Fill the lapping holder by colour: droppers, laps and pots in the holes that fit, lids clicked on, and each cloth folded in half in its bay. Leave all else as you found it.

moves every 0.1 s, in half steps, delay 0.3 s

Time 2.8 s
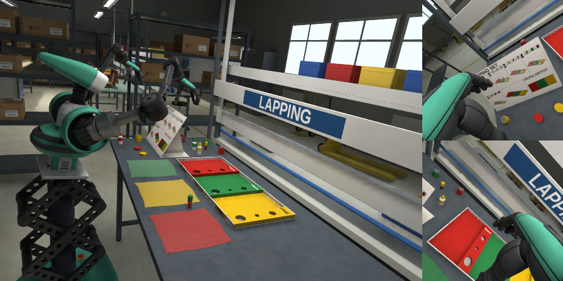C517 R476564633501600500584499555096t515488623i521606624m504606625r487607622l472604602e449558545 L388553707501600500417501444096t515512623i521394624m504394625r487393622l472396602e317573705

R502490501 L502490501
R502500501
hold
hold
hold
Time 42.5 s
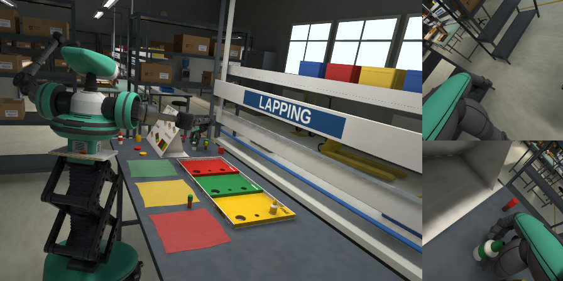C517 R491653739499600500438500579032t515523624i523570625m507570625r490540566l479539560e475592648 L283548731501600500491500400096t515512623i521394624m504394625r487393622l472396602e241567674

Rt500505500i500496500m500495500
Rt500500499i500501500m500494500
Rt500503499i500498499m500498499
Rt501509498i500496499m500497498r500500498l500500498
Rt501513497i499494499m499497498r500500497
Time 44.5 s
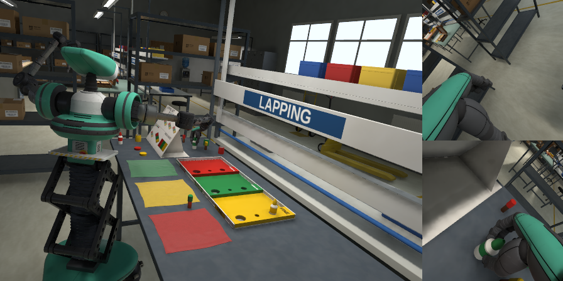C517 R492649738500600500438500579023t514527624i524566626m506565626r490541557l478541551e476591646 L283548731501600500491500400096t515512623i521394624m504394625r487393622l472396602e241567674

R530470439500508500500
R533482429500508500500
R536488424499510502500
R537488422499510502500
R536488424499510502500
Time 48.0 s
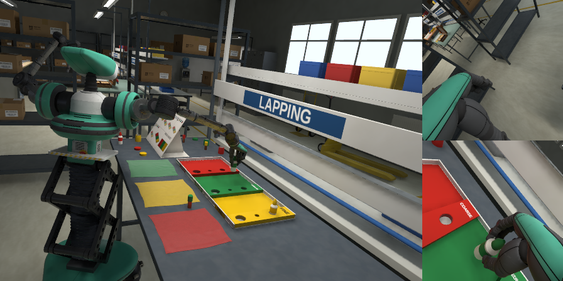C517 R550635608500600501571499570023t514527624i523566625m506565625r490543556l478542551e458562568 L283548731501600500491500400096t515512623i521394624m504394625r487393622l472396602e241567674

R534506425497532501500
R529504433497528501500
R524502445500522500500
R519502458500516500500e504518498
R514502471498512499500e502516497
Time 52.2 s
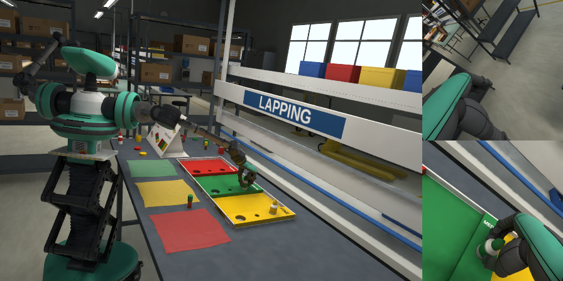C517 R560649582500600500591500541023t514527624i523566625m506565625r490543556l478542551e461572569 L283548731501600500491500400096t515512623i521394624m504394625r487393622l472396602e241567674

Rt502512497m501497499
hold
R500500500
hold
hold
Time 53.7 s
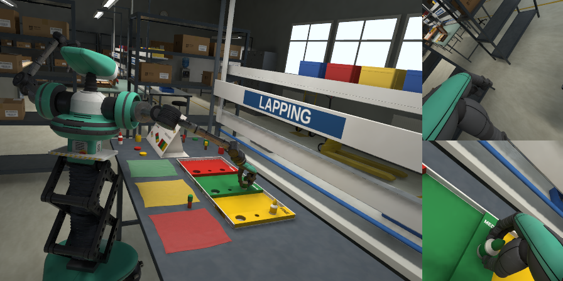C517 R560650582500600500591500541023t515527624i523565625m507565625r490543556l478542551e461573569 L283548731501600500491500400096t515512623i522395624m505394625r486425619l473414609e241567674

Lr500500488l500501478
Lr500500497l501500496
R501500503t501507499i500496499m500498500 L502502501t500496501i501507501m500504500l500500497
Rt500501500i500499500m500499500 L507506499500502500500t500490501i501513501m500510500
Rt500499500i500501500m500501500 L512510500500504500500t500489501i500514501m500512500l500499498e495498493
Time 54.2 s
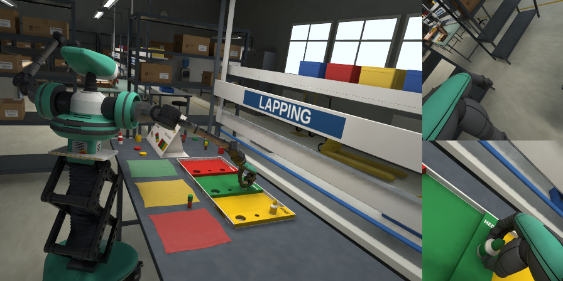C517 R560650582500600500591500541023t515527624i523565625m507565625r490543556l478542551e461573569 L283548731501600500491500400096t515512623i523394624m506394625r490460567l478462562e241567674

Rt500499500i500502500m500502500 L517514498500506500500t500487500i500512500m500512500e490496485
R500496500t500499500i500503500m500503500 L524520498500506500500t500488500i500510500m500512500e488496481
R501486498t500498500i500503500m500503500 L532528497500508500500t500489500i500504500m500511500e490498485
R501472498t501493500i500507500m500508500r500499502l500499501 L533532498500508500500i500504500m500505500
R500456500t501491500i500509500m500510500r500499504l501497503 L536532497500510500500t500498500i500501500m501500500
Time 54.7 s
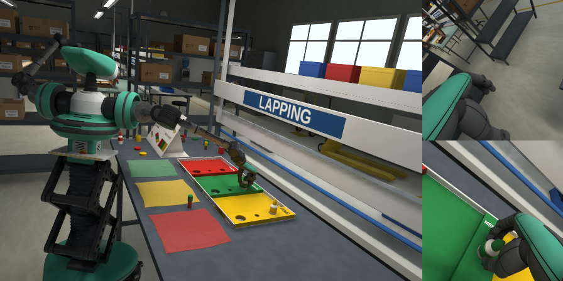C517 R560650582500600500591500541028t514524625i524567625m507567626r490543556l478542551e461572569 L286551731500600500488500401070t515496624i524413626m506410625r490460566l479461560e240566672

R498444499t501493500r500497505l500498505 L535534499498510499500t500495500i500504500m500501500r500499499l500500499
R497432501t500497500r500499506 L533534498498510499500t499500500i500500499m500501500r500499500l501500500
R494432510502498501500r500500504l500500502 L534532496501510498500t500495500i500502500m500503500r500500499l500500499
R489446528502492501500r500501503l501500502 L536532497501510498500t500501500i500499500m500501500r500500501l501500500
R481468549500486500500m499500500r500500502 L536532497500510500500m500501500
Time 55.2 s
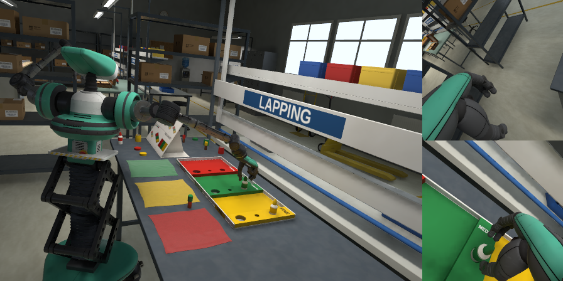C517 R560638582500600500591500541046t515516625i524577625m507577626r490540561l478539556e459566568 L295559731500600500480500402057t515488624i524418625m506416625r490460566l479461559e239569671

R474486566500482500500e490474501 L536532497500510500500
R469498574500480500500r500499501l500500502e494476503 L535532499500510500500
R467500578502480501500r500499501 L535532499500510500500t500501500
R467500578502480501500 L536532497500510500500
R469502579500480500500r500500501 L534534496500510500500
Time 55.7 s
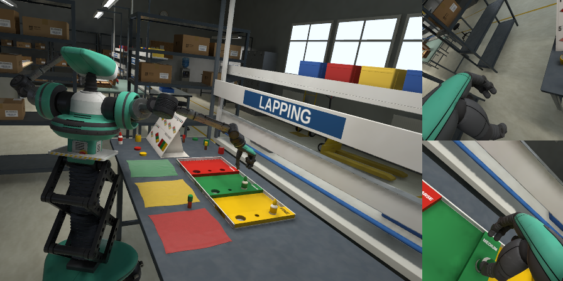C517 R555630595500600500586500552047t515516625i524577625m506578626r490541565l479539558e457559568 L304568730500600500471500404057t515489624i524417625m506417625r490460566l479461559e239571672

R469502579500478500500 L534532496500510500500
R466502580500478500500 L536532497498510499500
R466500580502478501500 L536532497498510499500
R467500578502480501500e508490514 L536534497500510500500
R469500579502480501500 L536532497501510498500
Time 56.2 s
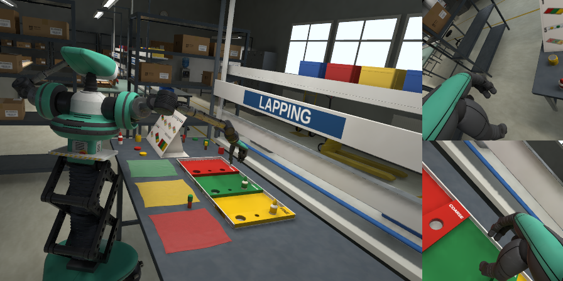C517 R547631615500600500575500566047t515516625i524577625m506578626r490540566l479539559e457557569 L313576729500600500463500407057t515489624i524417625m506417625r490460566l479461559e240574674

R469500579500480500500 L536532497501510498500
R469502579500478500500 L533532498500510500500
R469502579500478500500 L533532498500510500500
R471504580500478500500 L536532497500510500500
R473502579501478498500 L536532497500510500500
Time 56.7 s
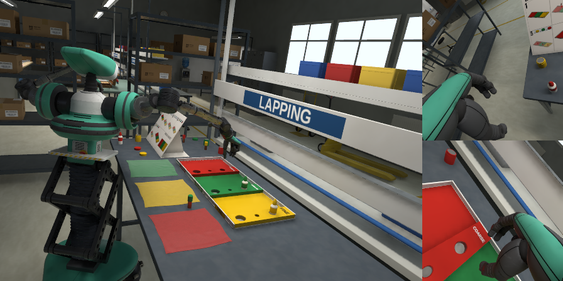C517 R539631635500600500562500579047t515516625i524577625m506578626r490540566l479539559e460555574 L322584729500600500455500411057t515489624i524417625m506417625r490460566l479461559e242577677

R472504581503478499500 L536532497500510500500
R472504581502478501500e524506530 L534532496500510500500
R475504580500480500500 L536532497500510500500
R475502580500480500500 L535532499500510500500
R474504582500478500500 L536534497500510500500
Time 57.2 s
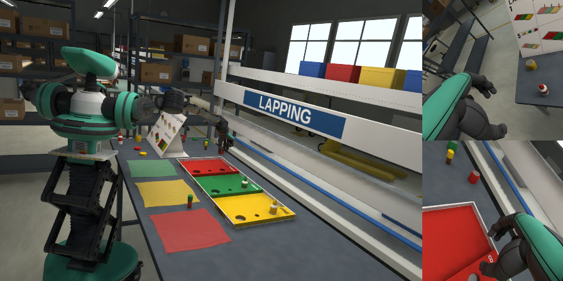C517 R532632656500600500545500589047t515516625i524577625m506578626r490540566l479539559e466557580 L331593728500600500447500415057t515489624i524417625m506417625r490460566l479461559e245580681

R474504582500478500500 L534532496501510498500
R473504579500478500500 L534532496501510498500
R473502579503478499500 L533532498500510500500
R473502579503478499500 L536532497500508500500
R474504582500478500500 L536532497500508500500
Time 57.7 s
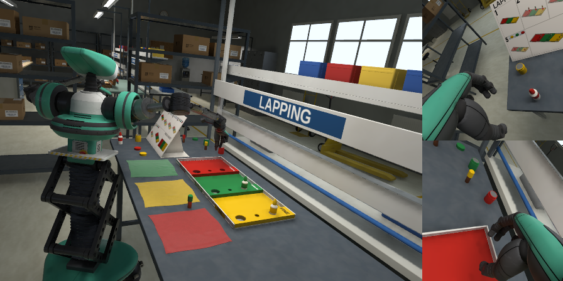C517 R526634676500600500527500596047t515516625i524577625m506578626r490540566l479539559e473561590 L341601728500600500440500420057t515489624i524417625m506417625r490460566l479461559e249583684

R474504582500480500500 L536532497500510500500
R477504581500482500500 L533534498500510500500
R480504580501486498500 L531534499500508500500
R483506582501490498500 L528536500500506500500
R485504583501492498500 L525538500500506500500
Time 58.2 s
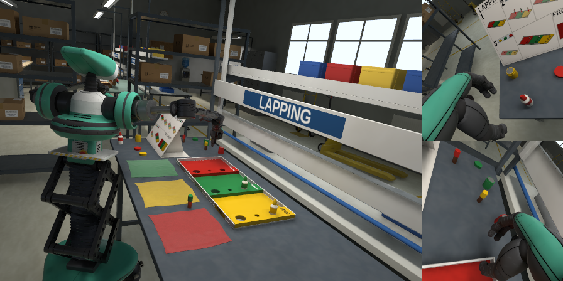C517 R520635697500600500509500600047t515516625i524577625m506578626r490540566l479539559e479569603 L350609727500600500433500425057t515489624i524417625m506417625r490460566l479461559e254587688

R485504583502494501500 L522540501
R484504585502494501500 L521542500501504498500
R484504585500496500500 L520544502e508514502
R485504583501496498500 L518544501500502500500
R487504584501494498500 L517544503500502500500
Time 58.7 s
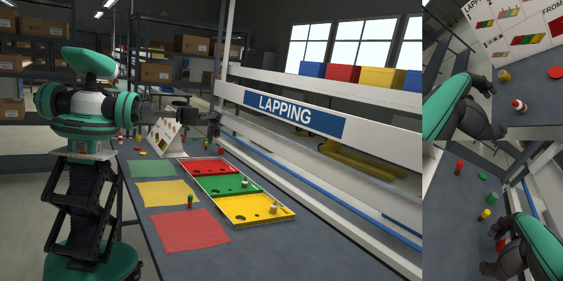C517 R516636718499600500502500600047t515516625i524577625m506578626r490540566l479539559e482581619 L356619727500600500430500429057t515489624i524417625m506417625r490460566l479461559e258592690

R487504580501494498500 L517542503
R487504571501496498500 L517536503
R491502557501496498500 L513530501500502500500
R492502542 L509520500
R496500528 L504514500
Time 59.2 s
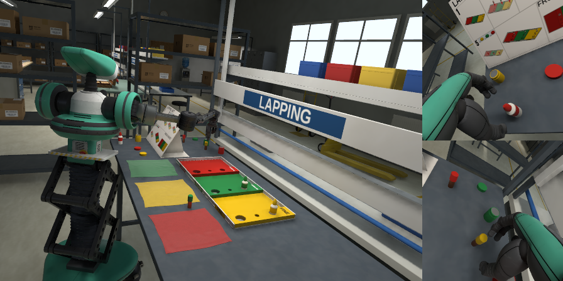C517 R513638739500600500498500600047t515516625i524577625m506578626r490540566l479539559e478591641 L361630728500600500429500430057t515489624i524417625m506417625r490460566l479461559e261596691

R498500512
hold
hold
hold
hold
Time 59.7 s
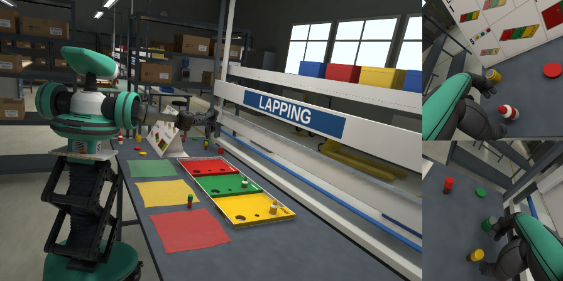C517 R512638745500600500496500600047t515516625i524577625m506578626r490540566l479539559e475592648 L362634728500600500428500430057t515489624i524417625m506417625r490460566l479461559e262597691

R501504498t500502500i500499501m500498500 L500504504t500498500i500502500m500502500
R499508497t500503499i500499500 L502510508498500499500i500501500m500501500
R500514496t501507499i500497500m500496499r500500498l500500499 L503518511t500493500i500503500m500503500r500500498l500500499
R501518498t500501500i500499500m500499500r499500500l500500501 L503522511t500499500i500501500m500501500r500500499l499500500
R501524498t500504500i500497500m500498499r500500499l501500500 L501532510501500498500t500496500i500503500m500503500l500500499
R501528498t500499500i500499500m501500500r500500501 L501542505t500501500m500501500r500500501l500500501
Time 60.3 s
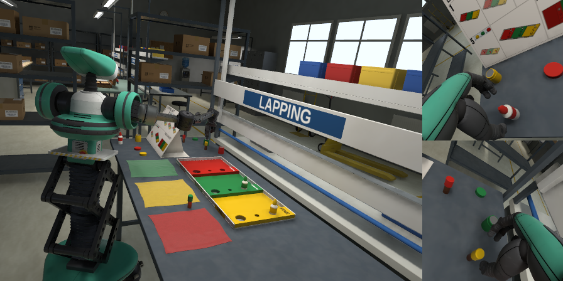C517 R512639745500600500496500600044t515517624i524577626m506576626r490540566l479539559e475592648 L362635729500600500428500430055t515488624i524418625m506418625r490460566l479461559e262598691

R499530497 L502548501i500501500m500501500
R500528500 L500546500
R500526500 L500542500
R500522500 L498534499
R500516500m499500500 L501526498e499504497
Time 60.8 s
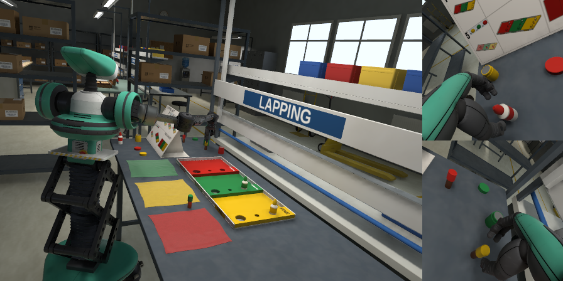C517 R512646744500600500496500600039t515520624i524574625m507574625r490540566l479539559e474595648 L363645731501600500428500430050t515485624i524421625m506420625r490460566l479461560e263603690

R500512500 L500518500
L500508500
hold
hold
hold
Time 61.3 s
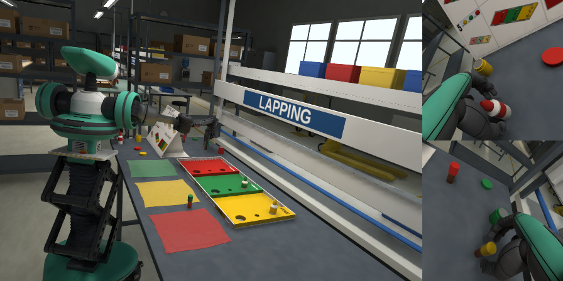C517 R512651744500600500496500600040t515520624i524574625m506574625r490540566l479539559e474597648 L363652731501600500428500430050t515486624i524421625m506420625r490460566l479461560e263604689

hold
hold
hold
R499498497
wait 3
Rt500504500i500495500m500495500 Lt500495500i500505500m500505500
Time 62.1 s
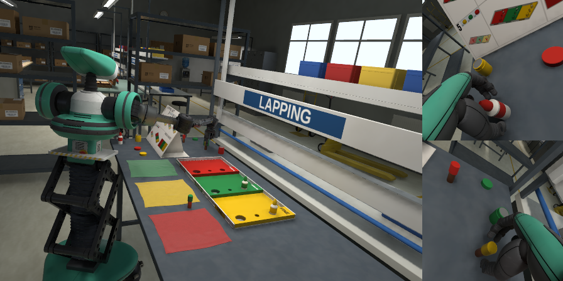C517 R512651744500600500496500600040t515520624i524574625m506574625r490540566l479539559e474596648 L363652731501600500428500430050t515486624i524421625m506420625r490460566l479461560e263605689

hold
Ri500495500 Li500505500m500505500
Rt500503500i500495500m500495500 Lt500496500i500505500m500505500
Rt500503500i500495500 Lt500496500i500505500m500505500
Ri500495500m500496500 Lt500496500i500505500m500505500
Rt500503500i500495500m500495500 Lt500496500i500505500m500505500
